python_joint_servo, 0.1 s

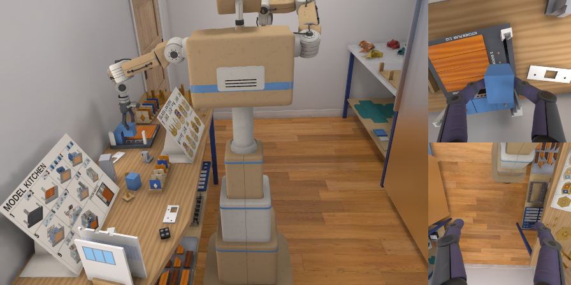R joints 115 10 -101 90 -84 25 79, 392 -119 398, 0 0 -100, 0 100 0, 126, tips 0 -74 146, 0 74 147. L joints 6 72 -15 62 -74 -11 56, 232 642 126, 0 -1 -100, -99 14 0, 41, tips 0 29 146, 0 -29 146. Torso joints 752. Base. Camera -1465 -32 959, 87 11 -49, 8 -99 -7
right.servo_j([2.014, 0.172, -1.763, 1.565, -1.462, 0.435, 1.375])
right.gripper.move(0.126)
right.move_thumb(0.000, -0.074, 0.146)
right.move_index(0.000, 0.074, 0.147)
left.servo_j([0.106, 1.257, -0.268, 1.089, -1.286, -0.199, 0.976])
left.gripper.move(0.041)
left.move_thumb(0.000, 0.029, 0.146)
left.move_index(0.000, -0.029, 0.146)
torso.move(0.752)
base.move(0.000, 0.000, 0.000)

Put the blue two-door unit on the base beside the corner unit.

right.servo_j([2.014, 0.175, -1.763, 1.569, -1.462, 0.435, 1.376])
left.servo_j([0.194, 1.189, -0.333, 0.945, -1.243, -0.235, 1.005])
left.gripper.move(0.027)
left.move_thumb(0.000, 0.007, 0.139)
left.move_index(0.000, 0.003, 0.134)
